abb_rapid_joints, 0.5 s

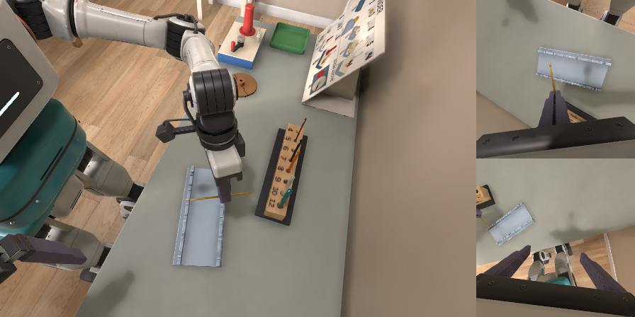R joints 118 67 -84 137 -60 97 -75, 280 -221 254, 4 9 -99, -52 -85 -10, 128. L joints 74 20 -62 93 -107 96 94, 506 23 156, 14 -23 -96, -46 85 -27, 3. Torso joints 343. Base. Camera 542 -174 678, -4 49 -87, 98 20 7
T_ROB_R: MoveAbsJ [118.0,67.1,-84.4,136.6,-59.7,97.0,-75.3], vmax, fine, tool0;
T_ROB_R: g_MoveTo 128.0;
T_ROB_L: MoveAbsJ [74.4,20.1,-62.3,92.6,-106.6,96.5,94.0], vmax, fine, tool0;
T_ROB_L: g_MoveTo 2.8;
Set_torso [343.4];
Set_base [0.0,0.0,0.0];

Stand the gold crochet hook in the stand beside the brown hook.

T_ROB_R: MoveAbsJ [117.9,67.0,-84.4,136.6,-59.9,97.0,-75.3], vmax, fine, tool0;
T_ROB_L: MoveAbsJ [72.8,29.0,-48.6,87.8,-96.8,95.6,96.7], vmax, fine, tool0;
T_ROB_L: g_MoveTo 0.0;
Set_base [-0.1,0.0,0.0];
